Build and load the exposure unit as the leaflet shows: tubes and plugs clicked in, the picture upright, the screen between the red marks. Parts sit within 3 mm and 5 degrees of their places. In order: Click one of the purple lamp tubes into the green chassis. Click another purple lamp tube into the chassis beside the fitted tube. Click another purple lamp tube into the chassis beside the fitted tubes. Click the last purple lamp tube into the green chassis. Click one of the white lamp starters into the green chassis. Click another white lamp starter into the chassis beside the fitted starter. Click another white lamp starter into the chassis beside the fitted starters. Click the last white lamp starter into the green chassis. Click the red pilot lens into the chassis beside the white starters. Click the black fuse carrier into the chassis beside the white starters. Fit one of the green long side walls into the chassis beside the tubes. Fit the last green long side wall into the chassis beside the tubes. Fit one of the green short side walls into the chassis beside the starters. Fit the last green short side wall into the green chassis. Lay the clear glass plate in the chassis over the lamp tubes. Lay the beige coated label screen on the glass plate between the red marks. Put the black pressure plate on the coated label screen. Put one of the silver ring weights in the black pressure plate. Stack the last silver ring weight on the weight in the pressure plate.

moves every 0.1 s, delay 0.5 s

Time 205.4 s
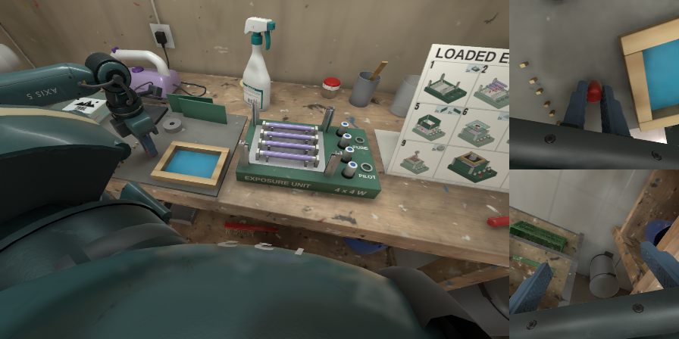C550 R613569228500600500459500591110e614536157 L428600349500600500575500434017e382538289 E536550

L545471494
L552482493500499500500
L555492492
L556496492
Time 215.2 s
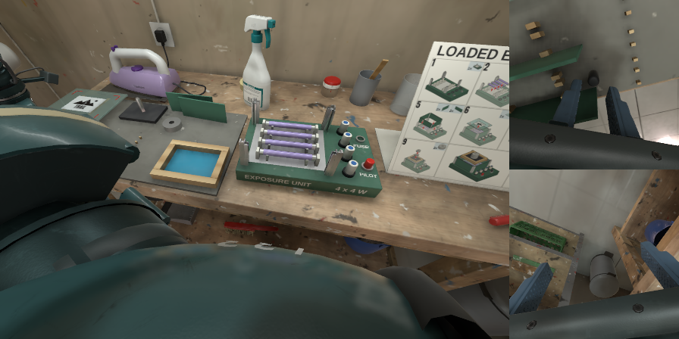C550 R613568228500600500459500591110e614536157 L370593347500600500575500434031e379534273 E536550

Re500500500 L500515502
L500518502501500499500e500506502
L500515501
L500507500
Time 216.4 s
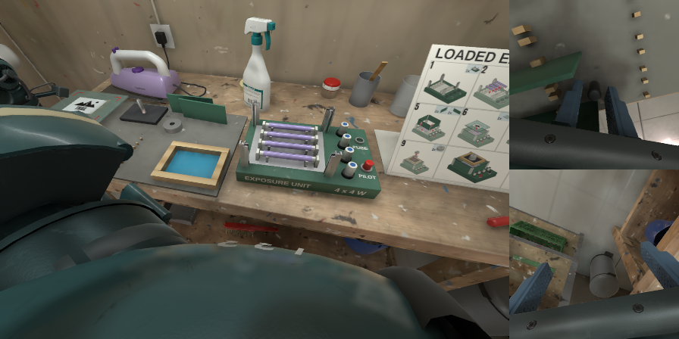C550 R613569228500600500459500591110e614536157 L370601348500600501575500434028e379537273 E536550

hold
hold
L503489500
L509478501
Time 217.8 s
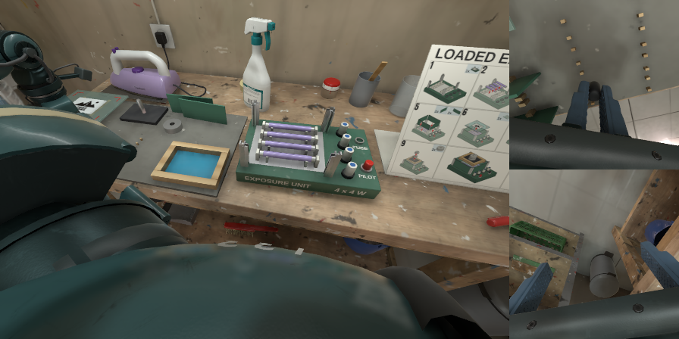C550 R613569228500600500459500591110e614536157 L397590349500600501575501434014e379534275 E536550

L556496502
L555496502
L555496502
L555495501
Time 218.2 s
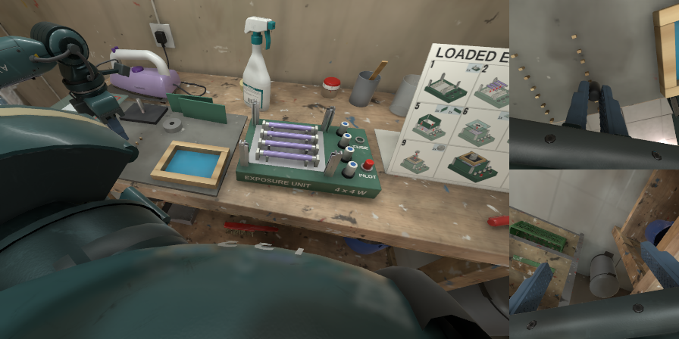C550 R613569228500600500459500591110e614536157 L420588350500600501576501435014e381534284 E536550

L556495502
L556496502
L555496502500499499500
L555496501
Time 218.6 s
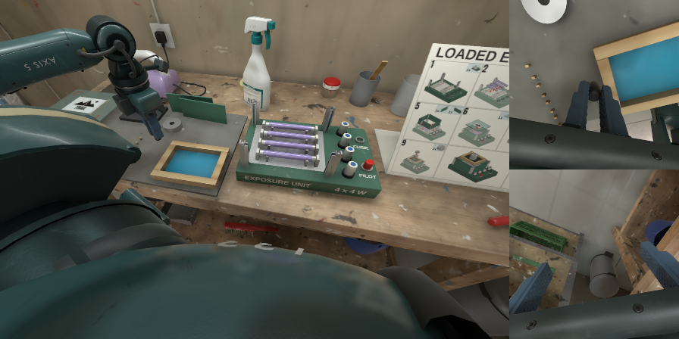C550 R613569228500600500459500591110e614536157 L443586350500600501576501435014e386535300 E536550

L555496501e540501539
L555496502e545499537
L556495502e547499533
L556496502e549500529
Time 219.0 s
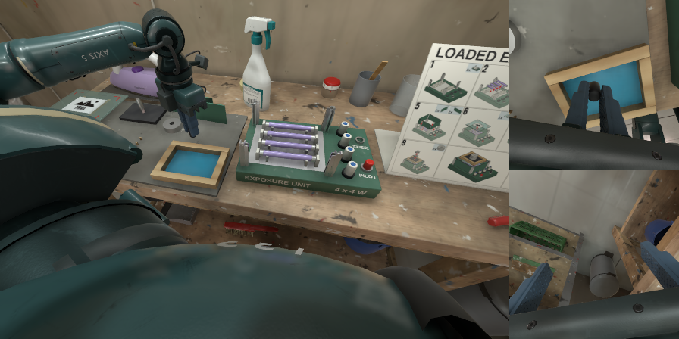C550 R613569228500600500459500591110e614536157 L466584351500600500576500435014e398537318 E536550

L555495502
L555496502
L555496501
L555496501501499500500
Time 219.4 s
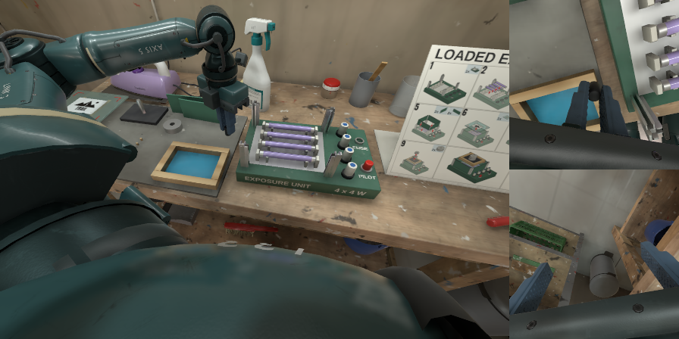C550 R613569228500600500459500591110e614536157 L489583351500600500577500436014e416538333 E536550

L555495501
L555495502
L555496502500500499500
L555496502
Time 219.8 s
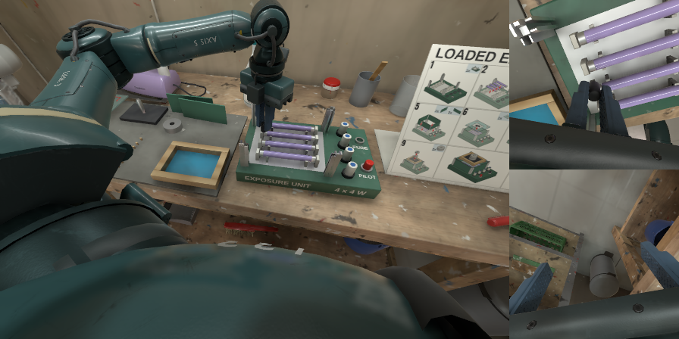C550 R613569228500600500459500591110e614536157 L512581352500600500577500436014e438538342 E536550

L556496502
L556496502
L555498502
L553502502
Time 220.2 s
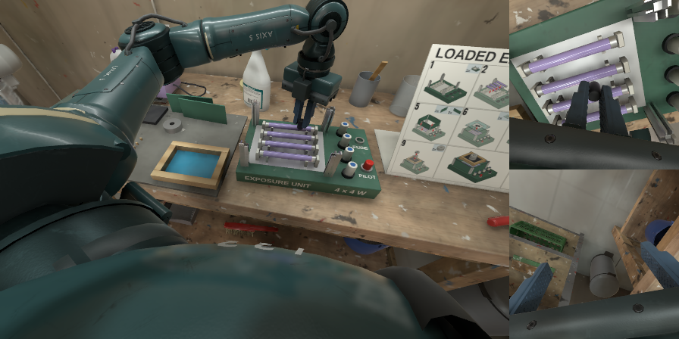C550 R613569228500600500459500591110e614536157 L532579352500600500577500436014e455537345 E536550

L543514502501499499500
L531524502
L516526502
L506519502
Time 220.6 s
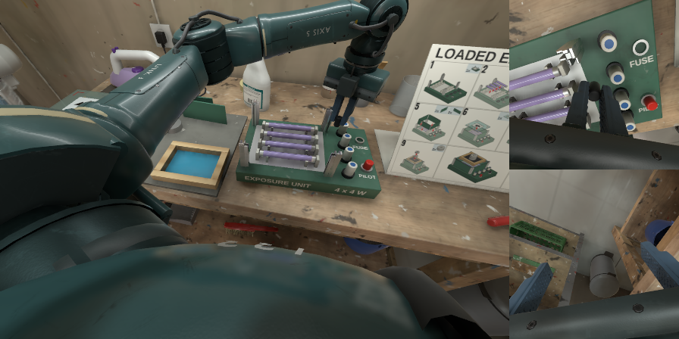C550 R613569228500600500459500591110e614536157 L558578353500600500577500436014e485534339 E536550

L501512501
L500506500
hold
hold
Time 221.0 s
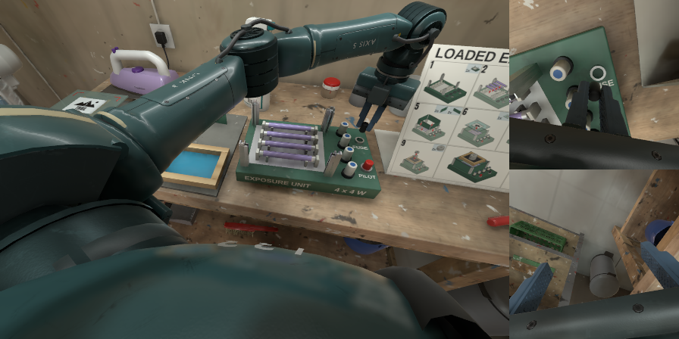C550 R613569228500600500459500591110e614536157 L572585353501600500578500437014e499537332 E536550

hold
L501505501
L501509501
L501512500
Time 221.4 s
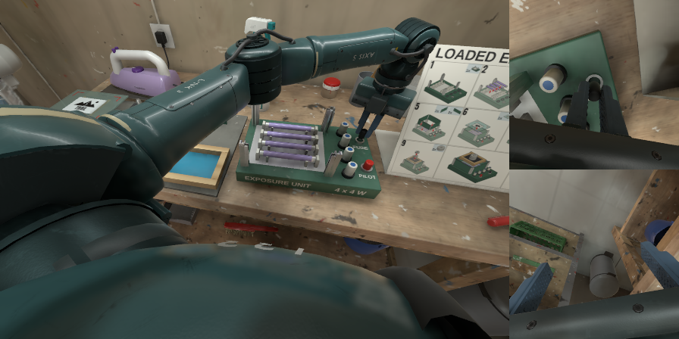C550 R613569228500600500459500591110e614536157 L572589353501600501578500437014e500538332 E536550

L500512500
L500512500
L500515500
L500516500499500501500
L500514500
